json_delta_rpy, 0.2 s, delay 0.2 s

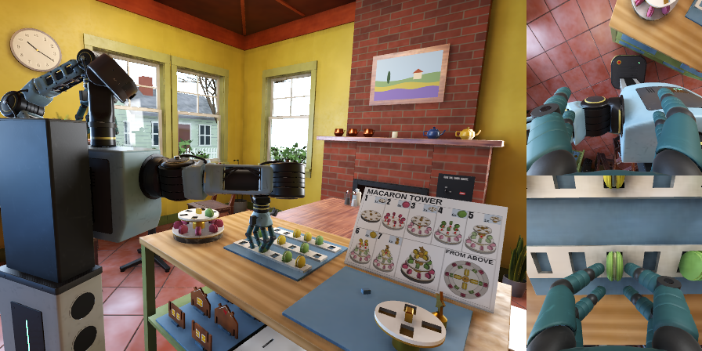R 413 -336 44, 0 0 -100, -37 -93 0, 25, tips 19 -21 131, 19 21 131, -19 21 131, -19 -20 131. L 180 181 453, 0 0 -100, 0 -100 0, 112, tips 19 66 131, 19 -66 131, -19 -66 131, -19 66 131. Base. Camera -514 -678 451, 93 34 -14, 35 -94 3

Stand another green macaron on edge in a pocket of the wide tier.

{"right": {"grip": 0.04, "thumb": {"thumb_x": 0.0, "thumb_y": 3.3, "thumb_z": -2.0}, "index": {"index_x": 0.0, "index_y": -6.1, "index_z": -3.0}, "middle": {"middle_x": 0.0, "middle_y": -5.1, "middle_z": -3.0}, "ring": {"ring_x": 0.0, "ring_y": 5.4, "ring_z": -3.0}}}
